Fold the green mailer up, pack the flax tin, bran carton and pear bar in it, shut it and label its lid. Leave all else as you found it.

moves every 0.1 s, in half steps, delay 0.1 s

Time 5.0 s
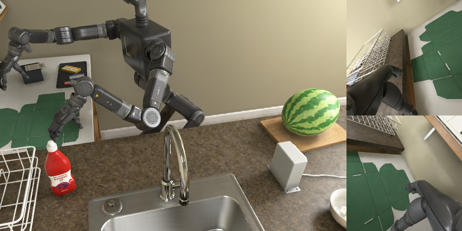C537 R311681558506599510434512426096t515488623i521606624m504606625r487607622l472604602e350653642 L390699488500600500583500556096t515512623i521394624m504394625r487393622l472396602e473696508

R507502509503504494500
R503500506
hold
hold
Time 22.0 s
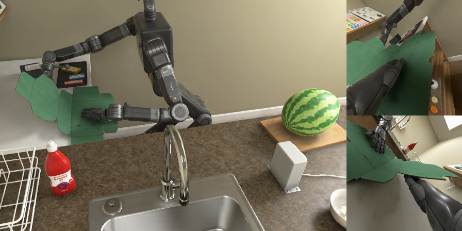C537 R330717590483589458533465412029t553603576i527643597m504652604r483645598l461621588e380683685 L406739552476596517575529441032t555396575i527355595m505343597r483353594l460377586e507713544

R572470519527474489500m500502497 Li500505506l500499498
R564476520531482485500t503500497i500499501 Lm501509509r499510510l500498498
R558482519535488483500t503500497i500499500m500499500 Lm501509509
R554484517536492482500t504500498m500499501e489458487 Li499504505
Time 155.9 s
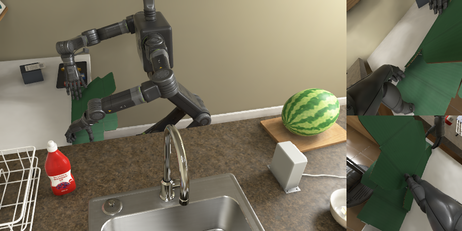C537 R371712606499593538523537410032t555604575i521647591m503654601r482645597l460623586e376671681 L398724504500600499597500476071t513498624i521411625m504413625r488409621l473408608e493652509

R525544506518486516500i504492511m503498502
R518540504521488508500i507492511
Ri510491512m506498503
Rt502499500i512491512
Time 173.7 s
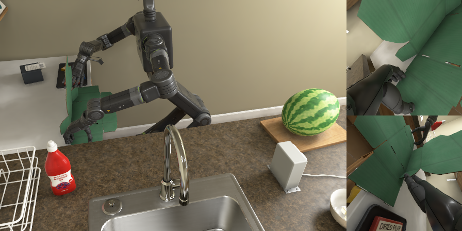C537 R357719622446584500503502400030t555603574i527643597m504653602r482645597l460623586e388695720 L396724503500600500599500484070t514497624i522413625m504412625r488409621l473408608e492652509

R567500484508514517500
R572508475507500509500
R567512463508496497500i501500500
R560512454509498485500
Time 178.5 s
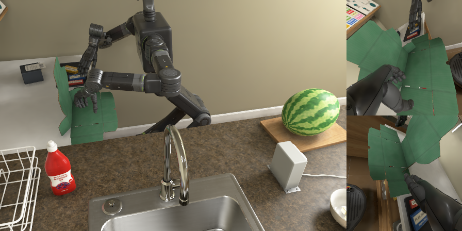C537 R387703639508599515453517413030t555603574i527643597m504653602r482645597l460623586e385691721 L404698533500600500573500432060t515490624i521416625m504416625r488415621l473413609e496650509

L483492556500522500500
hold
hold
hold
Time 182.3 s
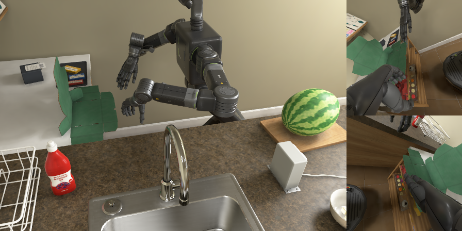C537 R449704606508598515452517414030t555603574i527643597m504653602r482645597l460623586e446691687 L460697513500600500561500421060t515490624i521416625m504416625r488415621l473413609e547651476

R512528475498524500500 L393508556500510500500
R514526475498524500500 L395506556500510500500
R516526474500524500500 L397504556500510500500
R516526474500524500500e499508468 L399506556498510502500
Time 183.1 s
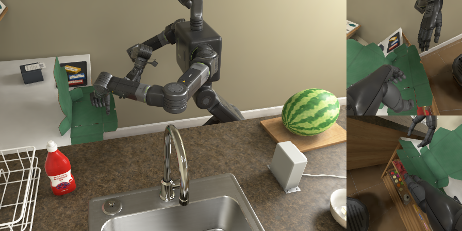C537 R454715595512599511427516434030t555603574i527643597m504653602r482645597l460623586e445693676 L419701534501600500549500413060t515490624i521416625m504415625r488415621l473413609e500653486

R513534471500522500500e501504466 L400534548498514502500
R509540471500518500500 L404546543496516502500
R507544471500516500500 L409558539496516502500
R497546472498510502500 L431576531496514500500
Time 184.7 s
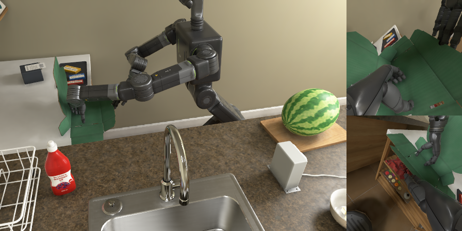C537 R445721580516598509415519451029t555603574i527643597m503652604r484638605l460623585e443691663 L388724548499600499534499406060t514492624i520417625m504416625r488415621l473413609e468665522

R455462488m503502497e479458492
R451472489m500500499e476450498
R445480489r498504495e482458498 Lt501499501
R443490487m499501500
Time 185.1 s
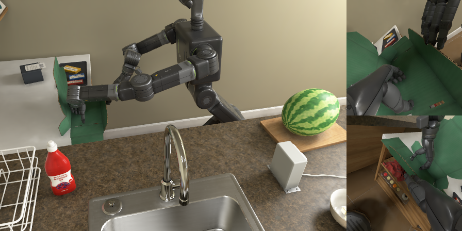C537 R437714578518598510415521451029t555603574i527643597m506653602r482643598l460623585e439684661 L387724548499600499534500406060t515491624i521417625m504416625r488415621l473413609e468665522

R443496487502500498500m498500500r499504495 Li502497500
R441502488505500491500m498502497 Lt501499500
R443504487509500487500m498502498r500504496 Li502496500
R459504492507500489500m497505495
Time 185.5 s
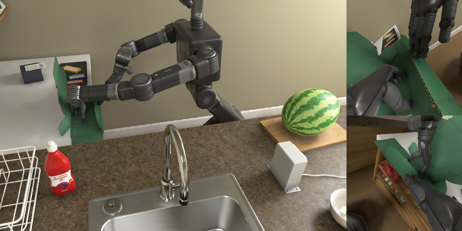C537 R427713576520597512416523450028t555603574i527643597m506650605r481646595l460623585e438680659 L387724548499600499534499406060t515491625i521416625m504416625r488415621l473413609e468664523

Rm496506494r501498503
R492500501500502498500m496506492r501496505
R500500504500502500500m496507491
R531496511497502506500m497506492r501498502
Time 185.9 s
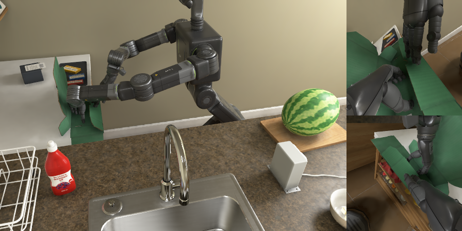C537 R423713574525596514418529451028t555603574i527643597m505651606r482647595l460623585e437679656 L387724548499600499534499406060t515491624i521416625m504416625r488415621l473413609e468665523

R569494524493502513500
R586502538495498511500m498504493
R575512549498494502500e504520546 Lt500498500m499500501
R541510568500486498500m499500499
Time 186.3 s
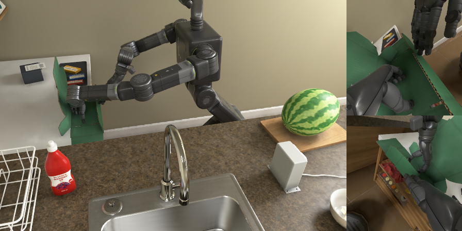C537 R433713578518598511416521450030t555603574i527643597m503654602r482644598l460623585e438682661 L387724548499600499533499406060t515491624i522416625m504416625r488415621l473413609e468664523

R509504590502478498500m501501498 Li501496500
R486498602500474500500m502500499
R480498604500472500500m502500500
R480498602500472500500 Li500496500
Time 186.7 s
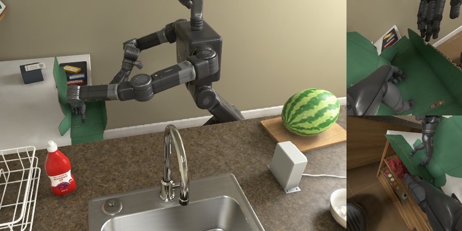C537 R437714594517598513423521440029t555603574i527643597m503652604r482644598l460623585e440683678 L387724548499600499533499406060t515491624i522416625m504416625r488415621l473413609e468665522

R479498600500472500500m500500499
R475500597500474500500 Li500496501
R467504596500474500500m500501499
R454512591500474498500m500505494
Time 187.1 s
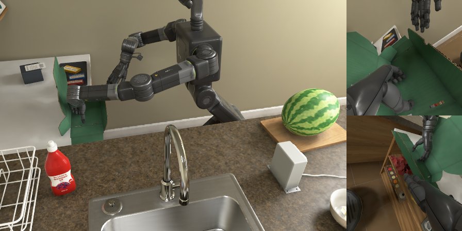C537 R433714614513598515436520426027t555603574i527643597m504649608r482644597l460623585e446680701 L387724548499600499533499406060t515491624i521416625m504416625r488415621l473413609e468665522

R449516579500476498500
R463514552500484500500
hold
hold
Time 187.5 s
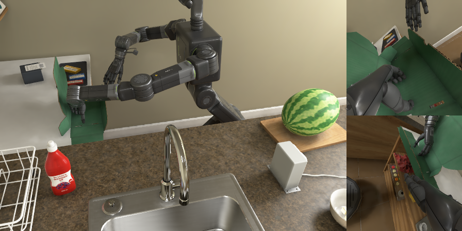C537 R425717629511598517448520417028t555603574i527643597m504651606r482644597l460623585e454677715 L388724548499600499533500406060t515491624i521416626m504416625r488415621l473413609e468665522

hold
hold
Lt501497501i501495500
R500500500
R502498500 Li500495499
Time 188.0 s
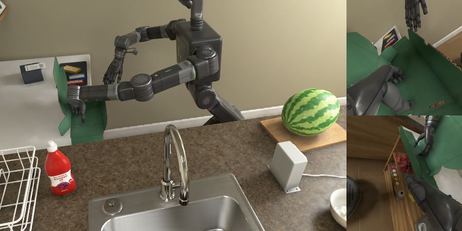C537 R424717630511598517449520417028t555603574i527643597m504651606r482644597l460623585e454677715 L388724548499600499533500406060t515491624i521416626m504416625r488415621l473413609e468665522

Lm500499500
hold
Lt501497500
hold
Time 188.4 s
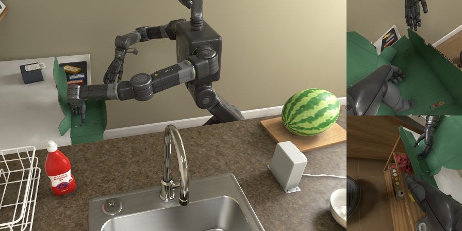C537 R425717630511598517449520417028t555603574i527643597m504651605r482644597l460623585e454677715 L387724548500600498533498406062t515491625i521413625m504416625r488415621l473413609e468665522

R500502496 Lt501497499i500499500
R501508486500496500500 Li500500501
R498512476500494500500 Li500501501m501498502
R480502476500492500500 Lt502496500
R456488484500488500500 Li500502500
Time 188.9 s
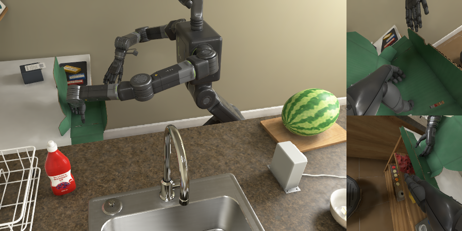C537 R425718628510598517450520416029t555603574i527643597m504651605r482644597l460623585e453678714 L388724548499600499533499406062t515491624i521413625m504416625r488415621l473413609e468665522

R434478498500480500500 Li500502500
R422476505500472500500m500500499 Li500503500
R414476504500466500500r499500500
R411478494500464500500m500500499 Lt501495500
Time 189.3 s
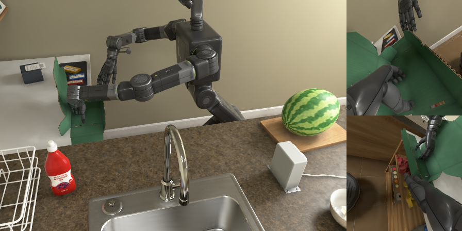C537 R414715627508598519462521410028t555603574i527643597m504650606r484644599l460623585e449676709 L387724548499600499533499406062t515492624i522413625m504416625r488415621l473413609e468665522

R415484476500466500500m500505494r498501499 Li499504501m500497502
R422490459500466502500 Lt501495501
R437496450500468502500r498502498 Lt501495501m500496502
R453498450500472502500r500501499 Li499504500
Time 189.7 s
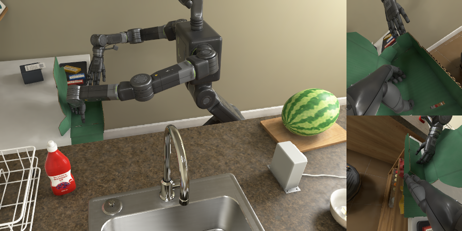C537 R397712624504598520484521403027t555603574i527643597m505649608r482644598l460623585e442674697 L387724548499600499533500406060t515490624i521414626m504417625r488415621l473413609e468665522

R472500456500480502500i499500500m500504495 Lm500495501
R487502467500488502500i500501499m500503496 Lt500496500
R496502480m500500499 Li499505500m500494501
R498500496500498500500i500502499
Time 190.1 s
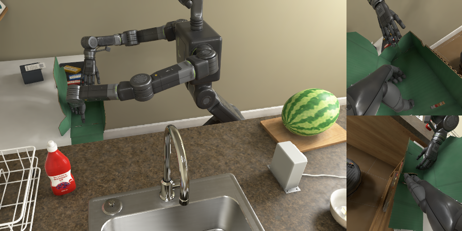C537 R390712615501598521499521402028t555603574i526641599m504651605r482645597l460623585e437673685 L387724548499600499533499406059t516490625i521414626m504417625r488415621l473413609e468665522

R495496535i500502498m500500499 Lt500497500i499505499
R495496573498502500500i501502497m500505494 Li499506499
R511502591494510501500 Lm500494501
R531510591490518501500i501503496m500505494 Lt500498500i500502500
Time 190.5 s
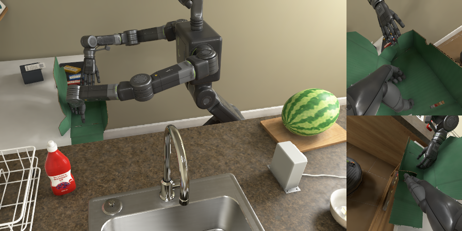C537 R389712621500598520499520402027t555603574i526642599m504648608r482645597l460623585e438673689 L387724548500600499533499406057t516489625i520418625m504416625r488415621l473413609e468665522

R550516584488526503500 Lt500499499i501501500
R560522577486530503500m500503496e576510617 Li501500500
R565524572484530502500i500502498e585500614 Lt499499500
R567524572484530502500 Li501499501
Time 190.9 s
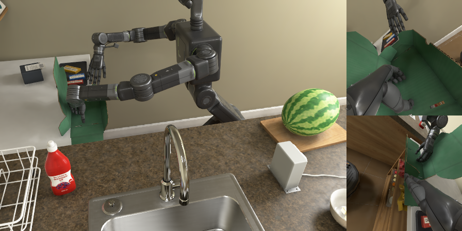C537 R398715637500599513484512402028t555603574i527643598m504650606r482645597l460623585e450676710 L387724548499600499534499406057t516490624i520419625m504416625r488415621l473413609e468665522

R565524570484530502500i500502497 Li501498501
R560522565486528501500
R540514542490520501500i500500499 Lt499500500i501497501m499494502
R518506516i500499501
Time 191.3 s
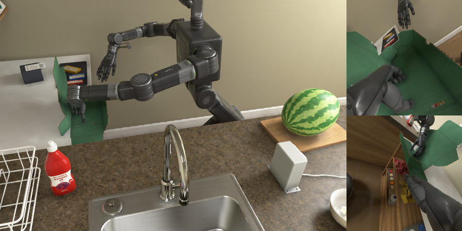C537 R411719651500600502464501407029t555603574i527645596m504650606r482645597l460623585e469673730 L387724548499600499534499406057t515489624i520419625m504416625r488415621l473413609e468665522

Li502496501
Lt499501500
Li502495500
Lt499502500
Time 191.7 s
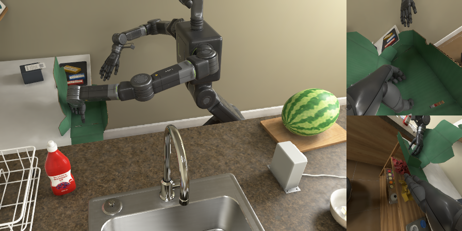C537 R413720653500600499460499408028t555603574i527644596m504650606r482645597l460623585e472671733 L387724548499600499534500406057t515489624i520418626m504415625r488415621l473413609e468665522

R500502496 Li502494500
R507518485494510497500 Lt499503501
R513536473487522495500
R519546466484530496500 Li501495500
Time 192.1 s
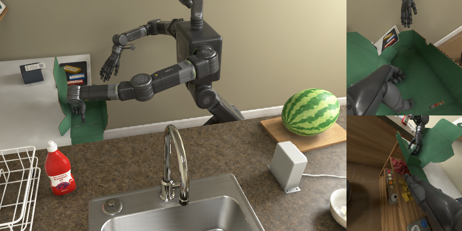C537 R414722652501600497457498410028t555603574i527644597m504650606r482645597l460623585e472671733 L388724548499600499534499406059t515489624i522415626m504416625r488415621l473413609e468665522

R520548462482530496500 Lt499503500
R522548462482530496500 Lm500493501
R520548462482530496500 Lt499504500
R516550458486530497500 Li500498500
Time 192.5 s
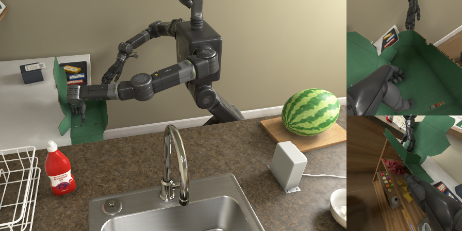C537 R418732644502599484439489422028t555603574i527644597m504650606r482645597l460623585e475675734 L387724548499600498534499406059t515490625i522414625m504416625r488415621l473413609e468665522

R504548457490530499500 Lt499504500
R484534459494522501500 Li499498500
R463520467498514502500 Li499499500
R447508475 Lt499505499m500492501
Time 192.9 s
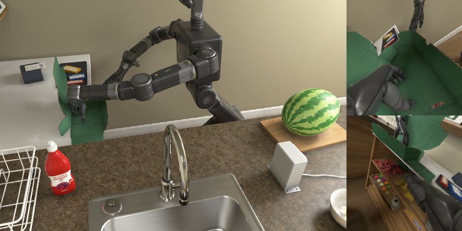C537 R418740637500597477426484434028t555603574i527644597m504650606r482645597l460623585e476684730 L388724548499600498534499406059t515490625i522414625m504416625r488415621l473413609e468665522

R446496481
R459464490502494500500 Lm501492501
R474434498506488499500 Lt500503500i499500500
R476420506512480499500
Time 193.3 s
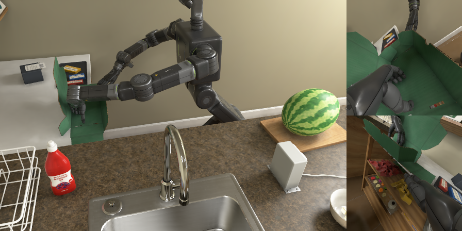C537 R409737634500598479427485434028t555603574i527644597m504650606r482644598l460623585e471687725 L388724548499600499533499406062t514492624i522414625m504415625r488415621l473413609e468665522

R473426507516472498500 Lt500502500
R466430503518468498500 Li499501501
R464426497518468500500 Lt501501501
R465428491518468502500i499505495 Li499501501m501494502
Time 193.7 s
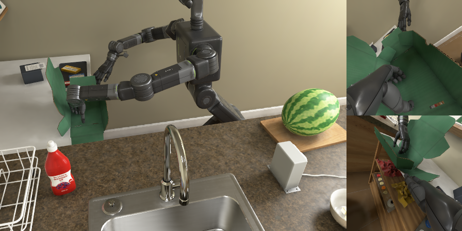C537 R404723636504599490440495420026t555603574i527639602m504650606r482645597l460623585e463681723 L387724548499600499534499406064t514493624i521414625m504414625r488415621l473413609e468665522

R468434485516468504500i499505494
R468438479516466502500i499505494 Lt501500500m500497501
R467440473516464500500i500505494 Li500502500m500498501
R469444467514464499500 Lt501499500
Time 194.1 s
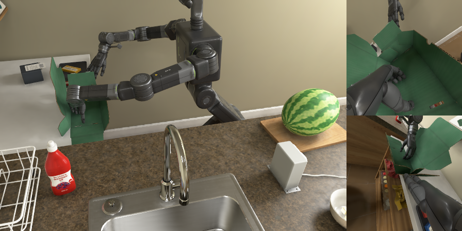C537 R397710634503600503460504409028t555603574i526643597m504650606r482645597l460623585e453676715 L387724548499600499533499406064t514493625i521415626m504413626r488415621l473413609e468665522

R470448463512464499500i501503496 Lm500499501
R470454459512464499500e449464429 Lt501498500
R471458453514464499500i502502498 Lm500500501
R473462448514466499500i502501499 Lt502497500i500502499
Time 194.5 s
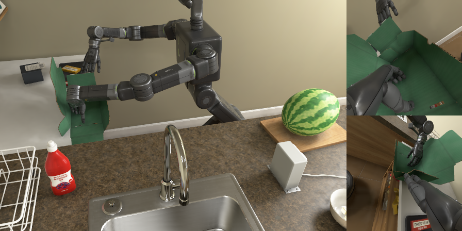C537 R391701627502599512484513402029t555603574i526645595m504650606r482645597l460623585e443671701 L387724549499600499533500406064t514493624i521415626m504413625r488415621l473413609e468665522

R477468448514468499500 Lt502496500
R486478463510480501500i501500500 Lm500501501
R496492484504494502500i500501499 Lt502495500i500501500
R511506511492512503500 Lm499502502
